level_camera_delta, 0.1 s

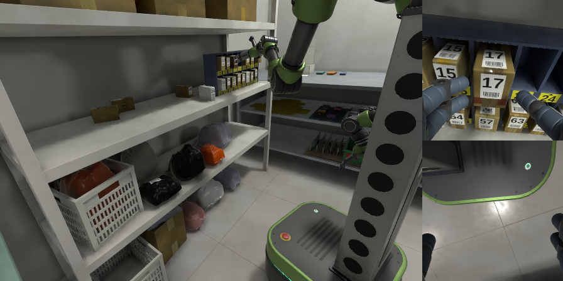R 660 589 842, 0 100 0, -60 0 80, 126, tips 0 -75 146, 12 74 147, -12 74 147. L 164 92 1352, -74 34 58, 62 -1 78, 53, tips 0 35 145, 12 -35 146, -12 -34 147. Base. Camera 1114, -2 41 91, 100 6 0

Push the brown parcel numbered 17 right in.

R500500500 L515506511500500500501t500501500i500499500m500500500
